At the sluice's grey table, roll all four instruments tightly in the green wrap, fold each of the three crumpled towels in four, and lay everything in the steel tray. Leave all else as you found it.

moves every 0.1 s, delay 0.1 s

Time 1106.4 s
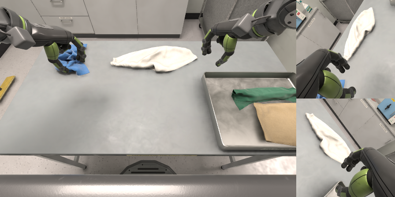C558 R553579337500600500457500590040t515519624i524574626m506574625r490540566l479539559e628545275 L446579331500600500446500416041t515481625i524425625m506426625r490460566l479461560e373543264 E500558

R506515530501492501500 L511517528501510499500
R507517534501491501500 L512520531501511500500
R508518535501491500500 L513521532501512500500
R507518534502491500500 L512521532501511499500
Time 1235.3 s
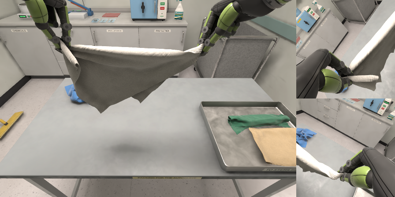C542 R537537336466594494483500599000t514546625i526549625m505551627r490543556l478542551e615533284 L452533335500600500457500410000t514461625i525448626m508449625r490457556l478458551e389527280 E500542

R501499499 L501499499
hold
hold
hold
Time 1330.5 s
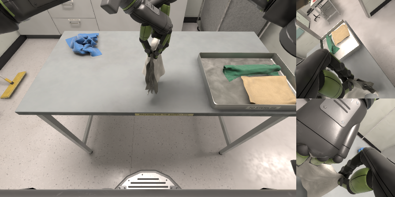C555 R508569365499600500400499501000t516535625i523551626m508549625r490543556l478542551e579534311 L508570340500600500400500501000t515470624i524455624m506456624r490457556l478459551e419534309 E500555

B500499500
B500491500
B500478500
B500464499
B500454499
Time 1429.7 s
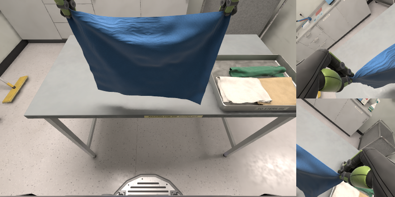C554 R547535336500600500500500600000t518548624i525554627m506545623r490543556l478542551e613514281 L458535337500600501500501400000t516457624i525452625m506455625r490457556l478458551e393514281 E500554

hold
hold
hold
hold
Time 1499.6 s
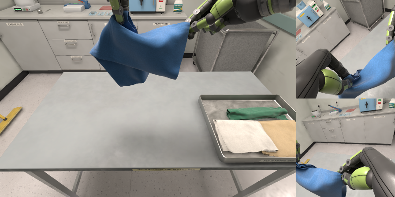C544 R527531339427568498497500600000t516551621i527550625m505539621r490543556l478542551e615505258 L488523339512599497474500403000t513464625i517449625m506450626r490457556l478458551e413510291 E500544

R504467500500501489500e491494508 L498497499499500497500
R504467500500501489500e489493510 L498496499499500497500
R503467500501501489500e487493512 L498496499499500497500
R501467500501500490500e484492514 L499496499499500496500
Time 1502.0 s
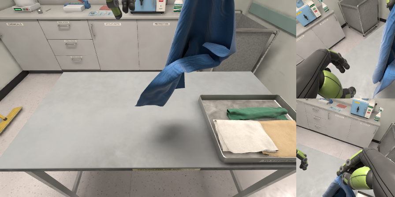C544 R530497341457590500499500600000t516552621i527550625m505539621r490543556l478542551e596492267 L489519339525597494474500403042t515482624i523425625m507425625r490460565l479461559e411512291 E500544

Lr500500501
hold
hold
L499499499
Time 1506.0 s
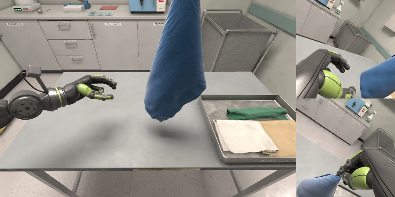C544 R525492341491600500500500600000t516552621i527550625m505539621r490543556l478542551e575485270 L471579341595531501501500400040t515481624i523426625m507425625r490460566l478461559e374560262 E500544

hold
hold
hold
hold
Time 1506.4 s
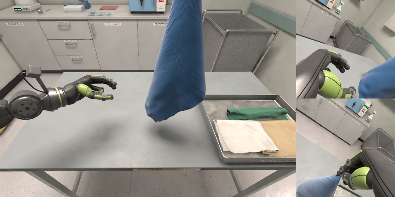C544 R525492341491600500500500600000t516552621i527550625m505539621r490543556l478542551e575485270 L471579341595531501501500400040t515481624i523426625m507425625r490460566l478461559e374560262 E500544

hold
hold
hold
hold
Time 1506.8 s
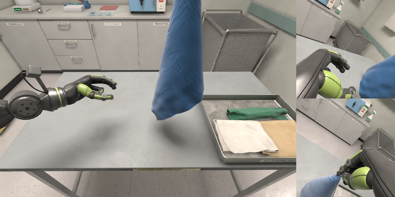C544 R525492341491600500500500600000t516552621i527550625m505539621r490543556l478542551e575485270 L471579341595531501501500400040t515481624i523426625m507425625r490460566l478461559e374560262 E500544

hold
hold
hold
hold
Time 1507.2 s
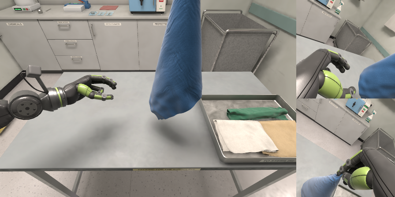C544 R525492341491600500500500600000t516552621i527550625m505539621r490543556l478542551e575485270 L471579341595531501501500400040t515481624i523426625m507425625r490460566l478461559e374560262 E500544

hold
hold
hold
hold
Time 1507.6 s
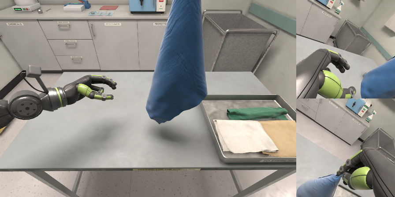C544 R525492341491600500500500600000t516552621i527550625m505539621r490543556l478542551e575485270 L471579341595531501501500400040t515481624i523426625m507425625r490460566l478461559e374560262 E500544

hold
hold
hold
hold
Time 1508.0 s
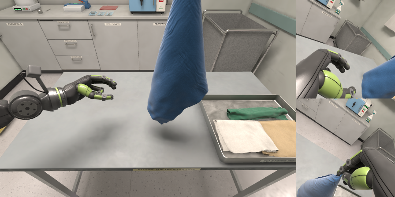C544 R525492341491600500500500600000t516552621i527550625m505539621r490543556l478542551e575485270 L471579341595531501501500400040t515481624i523426625m507425625r490460566l478461559e374560262 E500544

hold
hold
hold
hold
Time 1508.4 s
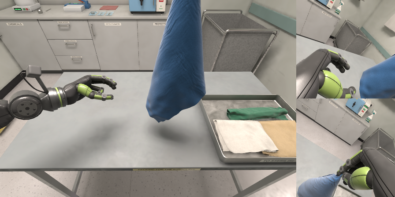C544 R525492341491600500500500600000t516552621i527550625m505539621r490543556l478542551e575485270 L471579341595531501501500400040t515481624i523426625m507425625r490460566l478461559e374560262 E500544

hold
hold
hold
hold
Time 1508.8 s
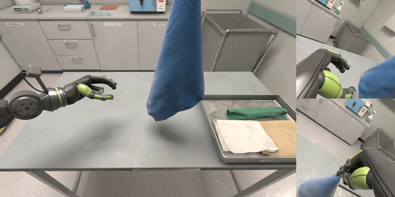C544 R525492341491600500500500600000t516552621i527550625m505539621r490543556l478542551e575485270 L471579341595531501501500400040t515481624i523426625m507425625r490460566l478461559e374560262 E500544

hold
hold
hold
hold
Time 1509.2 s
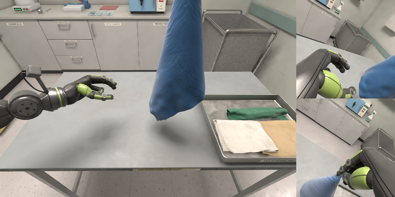C544 R525492341491600500500500600000t516552621i527550625m505539621r490543556l478542551e575485270 L471579341595531501501500400040t515481624i523426625m507425625r490460566l478461559e374560262 E500544

hold
hold
hold
hold
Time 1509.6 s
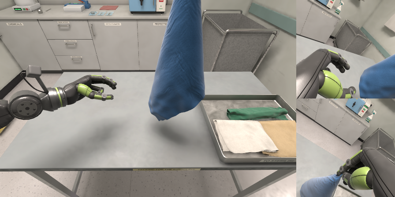C544 R525492341491600500500500600000t516552621i527550625m505539621r490543556l478542551e575485270 L471579341595531501501500400040t515481624i523426625m507425625r490460566l478461559e374560262 E500544

hold
hold
hold
hold
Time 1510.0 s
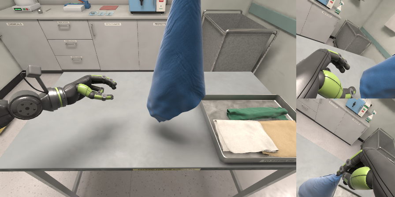C544 R525492341491600500500500600000t516552621i527550625m505539621r490543556l478542551e575485270 L471579341595531501501500400040t515481624i523426625m507425625r490460566l478461559e374560262 E500544

hold
hold
hold
hold
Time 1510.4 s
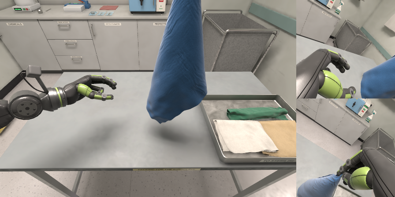C544 R525492341491600500500500600000t516552621i527550625m505539621r490543556l478542551e575485270 L471579341595531501501500400040t515481624i523426625m507425625r490460566l478461559e374560262 E500544

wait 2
R501499499500498500500
R501499498501496499500 L502499498500501500500
R502499497501493499500 L502500497
R501499496501490499500e507502499 L502500497500501500500
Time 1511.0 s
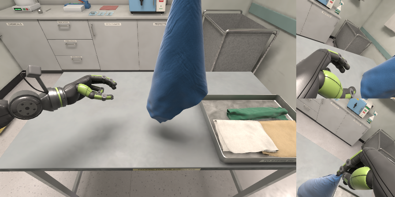C544 R525492341492600500497500600000t516552621i527550625m505539621r490543556l478542551e575485270 L472579341595531500500500400040t515481624i523426625m507425625r490460566l478461559e374560262 E500544

R501500496502487499500e509502499 L501499497500502499500
R501500496502486499500 L501499497
R501500496502485499500 L502500496500502500500
R501500496502485499500 L502500496501502500500
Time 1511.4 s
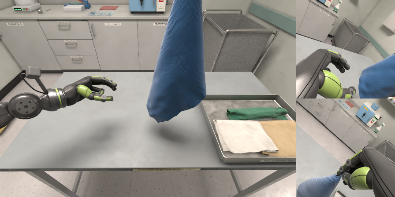C544 R524492340493600501479498598000t516552621i526549625m505539620r490543556l478542551e579486270 L472580340595530498498500400040t515481624i523426625m507425625r490460566l478461559e374562261 E500544

R501500496502485499500 L502500496500502500500
R501500495502484500500 L502499497500502500500
R501500495502484500500 L502500496500502499500
R501500495502485499500 L502500496500502499500
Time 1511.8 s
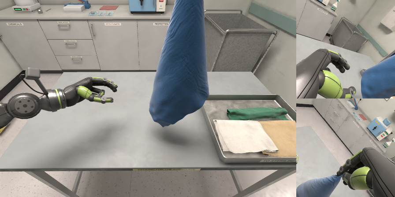C544 R524492339494600502456496590000t516552621i526549625m505539620r490543556l478542551e583489273 L472580338595530495495500400040t515481624i523426625m507425625r490460566l478461559e374564261 E500544

R501500496502485499500e504504504 L501500496500502500500
R500500496502485499500 L501500497500502500500
R500500495502485499500i494489495 L501500497500502500500
R501500495502484499500 L502500496500502499500
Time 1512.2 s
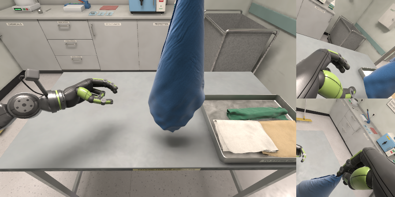C544 R524493337495600503437494577000t516553620i526548625m505539620r490543556l478542551e585491275 L472581337595529492492500400040t515481624i523426625m507425625r490460566l478461559e374565260 E500544

R501500496502484499500 L502500496500502499500
R501500496502485499500 L502500496500502500500
R501500495502485499500 L502500496500502500500
R501501495502485499500 L502500496500503500500
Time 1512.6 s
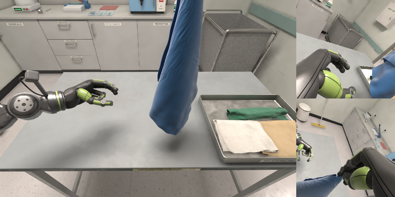C544 R524493336496600505420493560000t515553620i524548625m505538620r490543556l478542551e586494278 L473581336595528489489500401040t515481624i523426625m507425625r490460566l478461559e374567260 E500544

R500500496502485499500 L502499496
R500500496502484499500t503515492 L502500497500502500500
R500500495502484499500e494502505 L501500497500502499500
R501501495502485498500e494501504 L501500496500502499500
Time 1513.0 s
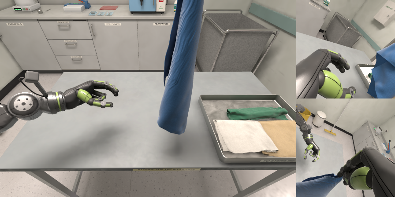C544 R523494335496600507408493539000t515554620i524548625m505538620r490543556l478542551e585496282 L473582334595528486486500401040t515481624i523426625m507425625r490460566l478461559e374568260 E500544

R500500495502485498500 L501500496500502500500
R500500495502485499500 L502499496501502500500
R501500496502485499500 L502500496500502499500
R501501496501484499500 L502501496500502499500
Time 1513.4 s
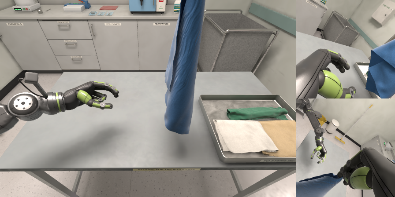C544 R523494333496600509402495517000t515555619i524548625m505538620r490543556l478542551e583497284 L473582333595528483483500402040t515481624i523426625m507425625r490460566l478461559e374569260 E500544

R500501495501484499500 L501500497500502500500
R501500495502485499500 L501500497500502500500
R501500495502485499500 L502500496500502500500
R501500495502485499500 L502500496500502500500
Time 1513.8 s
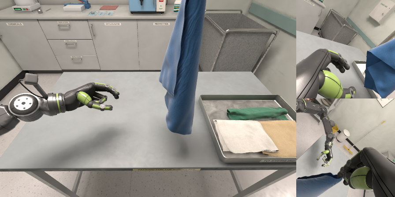C544 R523495332495599510400496493000t515556619i524547625m505538620r490543556l478542551e578499287 L473582332594527480480500402040t515481624i523426625m507425625r490460566l478461559e375570260 E500544

R500501496502485498500 L502499496500502500500
R501501496502485498500 L501500497500502499500
R501500496502486499500 L501500497500502499500
R501500496502489499500e490496499 L502500496500502500500
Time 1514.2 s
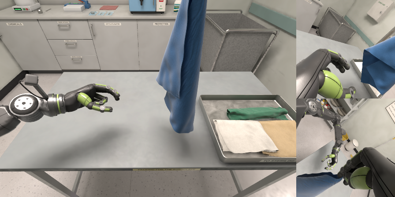C544 R522495331495599512405499470000t515556619i524547625m505538620r490543556l478542551e573499290 L474583331594526477477500403040t515481624i523426625m507425625r490460566l478461559e375571260 E500544

R501500496501492499500e493493495
R501499496501495500500e494493494
R501499498e496496497
hold
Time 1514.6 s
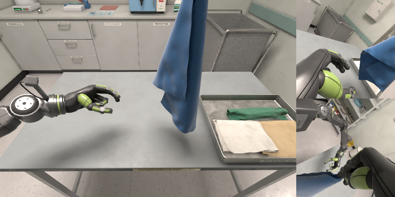C544 R522495330494599513409500458000t515556619i524547625m505538620r490543556l478542551e569497288 L474583330593526476475500403040t515481624i523426625m507425625r490460566l478461559e375571260 E500544

hold
hold
hold
hold
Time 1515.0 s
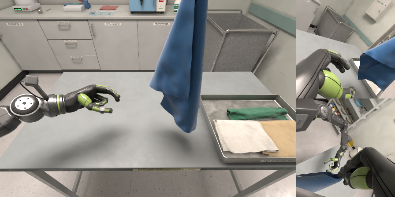C544 R522495330494599513409500458000t515556619i524547625m505538620r490543556l478542551e569497288 L474583330593526476475500403040t515481624i523426625m507425625r490460566l478461559e375571260 E500544

hold
hold
hold
hold
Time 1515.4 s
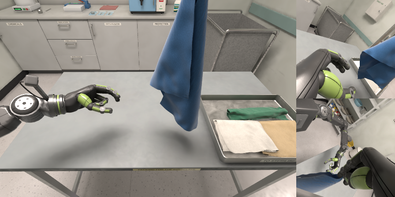C544 R522495330494599513409500458000t515556619i524547625m505538620r490543556l478542551e569497288 L474583330594526476475500403040t515481624i523426625m507425625r490460566l478461559e375571260 E500544

hold
hold
hold
hold
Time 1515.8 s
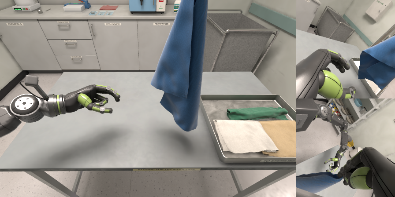C544 R522495330494599513409500458000t515556619i524547625m505538620r490543556l478542551e569497288 L474583330594526476475500403040t515481624i523426625m507425625r490460566l478461559e375571260 E500544

hold
hold
hold
hold
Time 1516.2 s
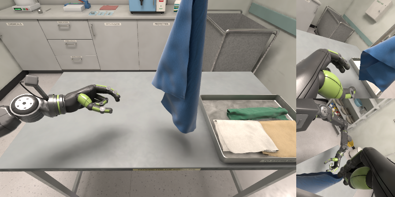C544 R522495330494599513409500458000t515556619i524547625m505538620r490543556l478542551e569497288 L474583330594526476475500403040t515481624i523426625m507425625r490460566l478461559e375571260 E500544

hold
hold
hold
hold
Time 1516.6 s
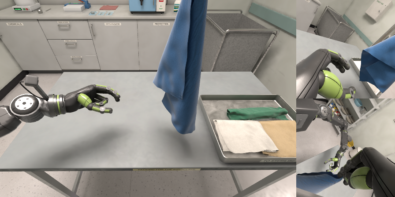C544 R522495330494599513409500458000t515556619i524547625m505538620r490543556l478542551e569497288 L474583330594526476475500403040t515481624i523426625m507425625r490460566l478461559e375571260 E500544

hold
hold
hold
L503499501500502500500
L506499505500504499500
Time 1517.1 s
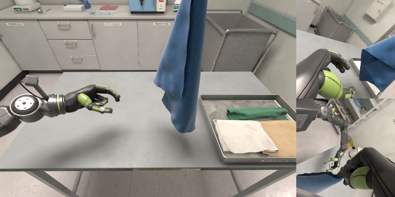C544 R522495330494599513409500458000t515556619i524547625m505538620r490543556l478542551e569497288 L474583330594526476475500403040t515481624i523426625m507425625r490460566l478461559e375571260 E500544

L511499511500507499500
L515499517499510499500
L519499521499512498500
L521499523499514498500
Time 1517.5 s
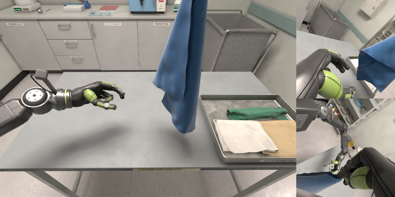C544 R522495330494599513409500458000t515556619i524547625m505538620r490543556l478542551e569497288 L478583334591524466465500406040t515481624i523426625m507425625r490460566l478461559e380576268 E500544

L522499524499514498500
L523499523499514498500e537507541
L523499521499514498500e539503539
L522499517499513498500e539501534
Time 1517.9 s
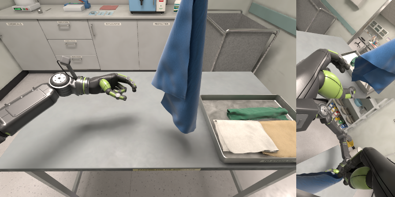C544 R522495330494599513409500458000t515556619i524547625m505538620r490543556l478542551e569497288 L487583344582520447446500416040t515481624i523426625m507425625r490460566l478461559e394582286 E500544

L522499510499511498500e535504525
L521498503499508499500e529506517
L520499497499506499500
L519498492499505499500
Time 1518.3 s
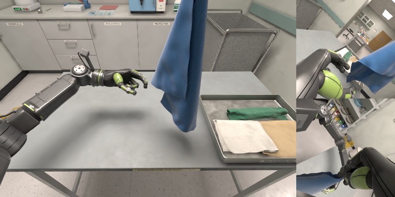C544 R522495330494599513409500458000t515556619i524547625m505538620r490543556l478542551e569497288 L495583349572517433432500427040t515481624i523426625m507425625r490460566l478461559e409584297 E500544

L519499490499505499500
L518498490500505499500
L517498491500504500500
L514498492499503500500
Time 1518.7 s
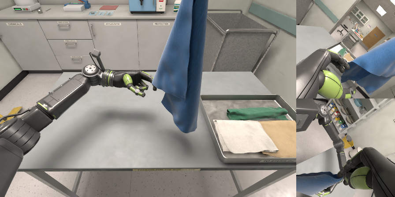C544 R522495329494599513409500458000t515556619i524547625m505538620r490543556l478542551e569497288 L503583345567515427426500432040t515481624i523426625m507425625r490460566l478461559e415585300 E500544

L510498494
L506499496500501500500
L503499497
hold
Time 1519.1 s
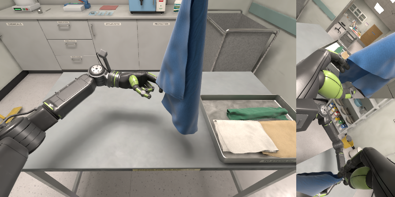C544 R522495330494599513409500458000t515556619i524547625m505538620r490543556l478542551e569497288 L508582343565514425424500435040t515481624i523426625m507425625r490460566l478461559e418586301 E500544

hold
hold
hold
hold
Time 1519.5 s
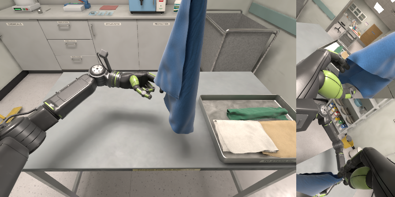C544 R522495330494599513409500458000t515556619i524547625m505538620r490543556l478542551e569497288 L508582343564514425424500435040t515481624i523426625m507425625r490460566l478461559e418586301 E500544

L499499499
hold
L499499499
hold
